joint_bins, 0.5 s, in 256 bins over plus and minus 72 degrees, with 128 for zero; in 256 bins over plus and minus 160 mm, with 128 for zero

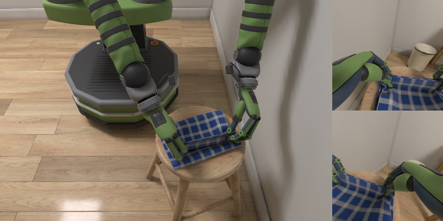R joints -39 84 -16 66 3 -7 23, 713 278 486, 5 36 -93, 96 25 15, 0, tips 11 41 146, 24 49 144, 6 55 146. L joints 36 49 2 105 -36 -29 42, 663 431 484, 35 -48 -80, -82 -57 -2, 2, tips 14 -33 146, 24 -50 144, 6 -51 144. Torso joints 206. Camera 1118 240 1105, -67 0 -74, 0 100 0

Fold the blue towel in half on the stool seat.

127 128 128 129 129 128 128 0 128 128 128 128 128 128 128 128 128 127 128 128 129 129 128 127 0 128 128 128 128 129 128 128 128 128 128
